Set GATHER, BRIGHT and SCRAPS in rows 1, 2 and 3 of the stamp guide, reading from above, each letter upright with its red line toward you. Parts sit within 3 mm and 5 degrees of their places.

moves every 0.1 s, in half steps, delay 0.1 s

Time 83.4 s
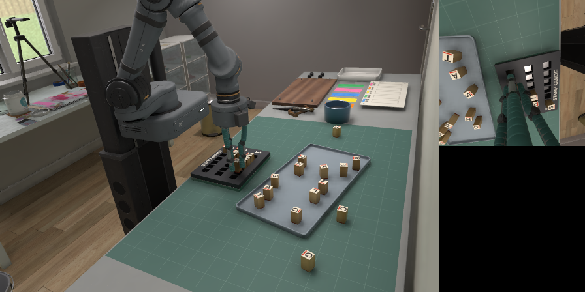C526 R497621467499600500400499504024e464499474

R498514501
R500514500
R500516500
R500518500
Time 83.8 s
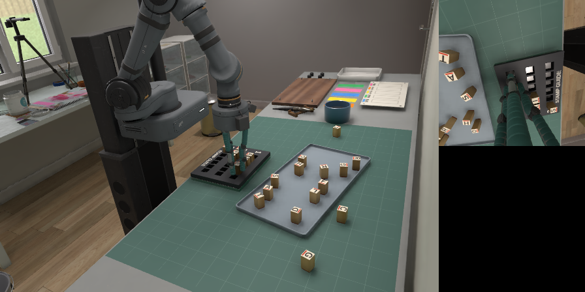C526 R497624467499600500400499504024e466501474

hold
R500502500
hold
hold
R500502500500500500513
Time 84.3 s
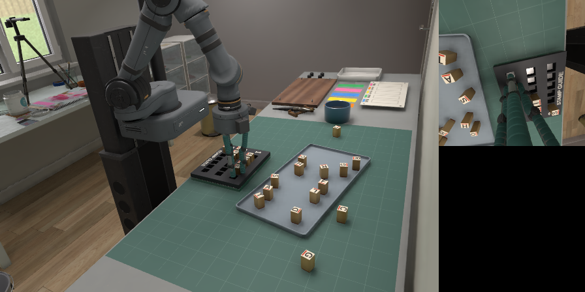C526 R497625467499600500400499504024e467501474

hold
hold
hold
hold
